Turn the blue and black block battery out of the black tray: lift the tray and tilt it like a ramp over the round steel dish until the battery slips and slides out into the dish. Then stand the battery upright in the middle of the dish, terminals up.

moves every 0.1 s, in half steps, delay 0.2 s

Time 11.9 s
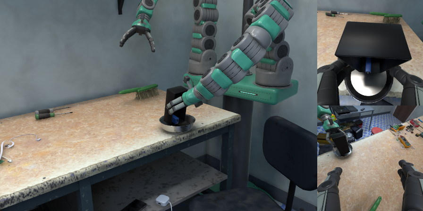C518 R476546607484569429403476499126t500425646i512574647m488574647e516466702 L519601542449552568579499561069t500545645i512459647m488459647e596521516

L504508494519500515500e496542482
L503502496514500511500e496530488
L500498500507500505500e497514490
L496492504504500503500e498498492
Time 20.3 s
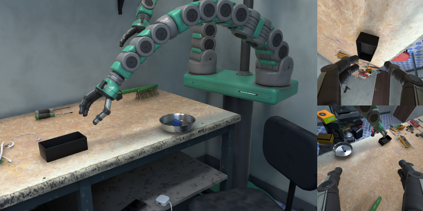C518 R476546607484569429403477499126t500425646i512574647m488574647e516466702 L443593507442576470572529437053t500539645i512469647m488469647e531508554

L599492520564468497500t500497499i500504499m500504499
L599490520562466494500t500499500i500502500m500502500
L599494515560464490500t500498500i500502500m500502500
L599492515561464488500t500490499i500505499m500505499
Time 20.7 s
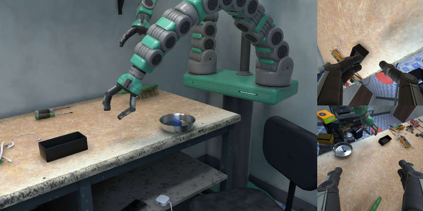C518 R476546607484569429403476499126t500425646i512574647m488574647e516466702 L464591512447584492583550474040t500531645i512474646m488474646e547498544

L597490516559464484500t500497500i500499500m500499500
L598492513557464480500i500499500
L600496517557464476500
L599498520555464472500
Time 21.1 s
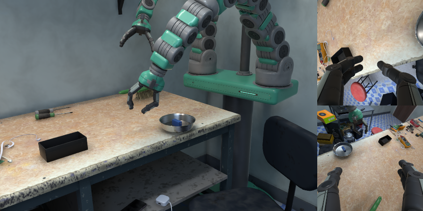C518 R476546607484569429403476499126t500425646i512574647m488574647e516466702 L485589516454587515588543518034t500526645i512475646m488475646e561493535

L601502523552464470500i500499500
L603508527549466469500
L599520533538476477500
L594532540523486484500
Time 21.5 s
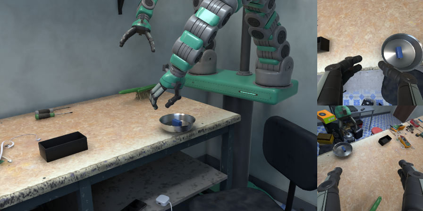C518 R476546607484569429403476499126t500425646i512574647m488574647e516466702 L508590522464586537584512553037t500527645i512474646m488473647e572492527

L570542541512494492500
L544554543
L519552533
L502542526
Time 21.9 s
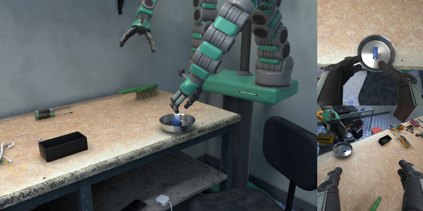C518 R476546607484569429403476499126t500425646i512574647m488574647e516466702 L523598531467584544581501559037t500527645i512473646m488473647e581494525

L496526515
hold
hold
hold
